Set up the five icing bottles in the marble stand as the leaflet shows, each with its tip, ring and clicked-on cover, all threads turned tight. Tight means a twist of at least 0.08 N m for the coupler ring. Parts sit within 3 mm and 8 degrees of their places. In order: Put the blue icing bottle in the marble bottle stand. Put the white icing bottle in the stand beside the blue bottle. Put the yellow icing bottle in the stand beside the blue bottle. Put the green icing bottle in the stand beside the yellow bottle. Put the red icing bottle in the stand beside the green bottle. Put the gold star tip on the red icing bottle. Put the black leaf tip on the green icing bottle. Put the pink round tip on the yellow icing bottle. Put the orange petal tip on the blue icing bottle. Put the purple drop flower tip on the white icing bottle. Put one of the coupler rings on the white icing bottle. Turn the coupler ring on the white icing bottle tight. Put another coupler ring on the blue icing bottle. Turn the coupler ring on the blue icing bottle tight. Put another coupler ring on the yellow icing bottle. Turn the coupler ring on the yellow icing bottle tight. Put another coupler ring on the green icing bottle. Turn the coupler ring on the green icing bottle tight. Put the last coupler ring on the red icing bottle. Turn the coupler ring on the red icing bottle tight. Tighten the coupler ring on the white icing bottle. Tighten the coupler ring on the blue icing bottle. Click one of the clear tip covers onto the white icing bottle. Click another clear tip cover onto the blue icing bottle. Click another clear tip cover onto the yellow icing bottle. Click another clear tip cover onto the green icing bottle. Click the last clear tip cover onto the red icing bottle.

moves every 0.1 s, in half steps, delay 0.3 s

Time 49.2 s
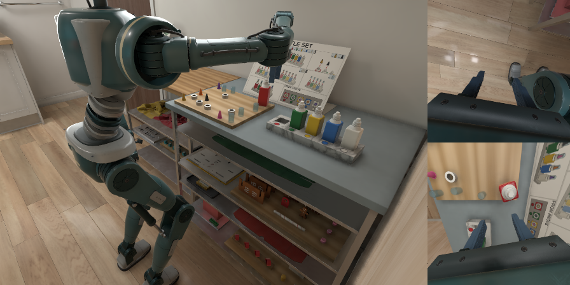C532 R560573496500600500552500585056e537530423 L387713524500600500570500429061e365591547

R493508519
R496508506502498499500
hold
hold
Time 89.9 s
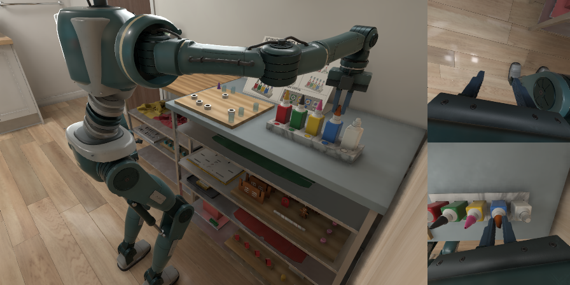C532 R598579427500600501583500444017e534533388 L387713524500600500570500429061e365590546

hold
R500484500
R501466502
R497458508498504501500
R491460518498510501500
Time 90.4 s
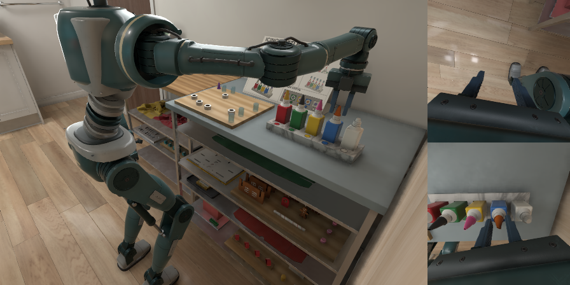C532 R598579427500600501583500444028e534533388 L387714524500600500570500429061e365590546

R477474541496520502500
R463490568495526504500e508490527
R456504585495530504500e508492532
R452510591495534504500
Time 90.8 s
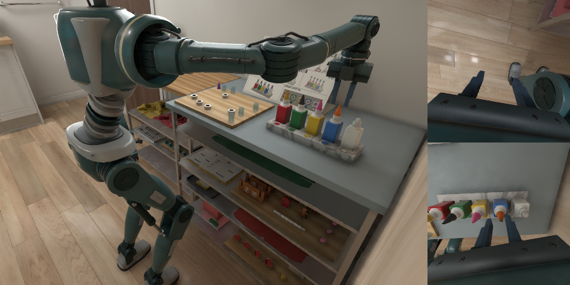C532 R597571428500600500581500441028e534531390 L387714524500600500570500429061e365590546

R450516592494536507500
R450516592496536506500
R449516594496536506500
R448514597497536508500
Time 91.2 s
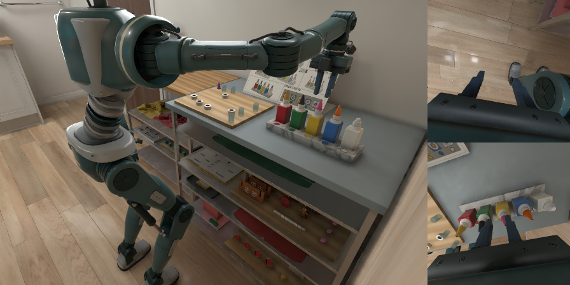C532 R588571446496600497565500424028e536529397 L387714524500600500570500429061e365590547

R449514594497536508500
R447514593499536507500
R447514593499536507500
R444516593499536507500
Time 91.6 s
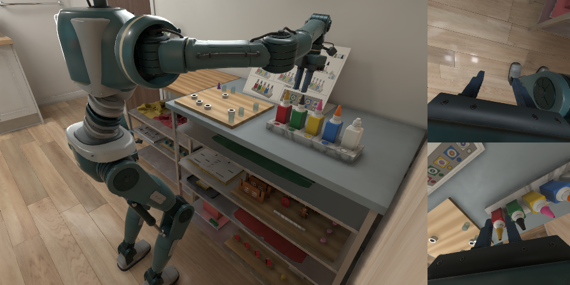C532 R576574467489599495542500409028e538531410 L387713524500600500570500429061e365590547

R444516593499536507500
R441514592499536507500
R440514590501536506500
R439514591502536508500
